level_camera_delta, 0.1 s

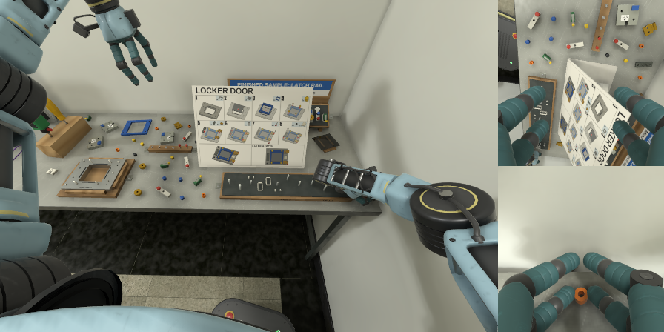R 428 585 357, 87 50 -2, -2 0 -100, 3, tips 19 -9 131, 19 10 131, -19 13 132, -19 -14 132. L -280 243 528, 17 98 3, -15 0 99, 62, tips 19 38 131, 19 -40 131, -19 -40 131, -19 40 131. Base. Camera 613, 0 78 63, 100 0 0

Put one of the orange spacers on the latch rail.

R500500500500500500497t500505500i500495500m500501500r500499500 L500500500500500500479t500488500i500511500m500511500r500489500
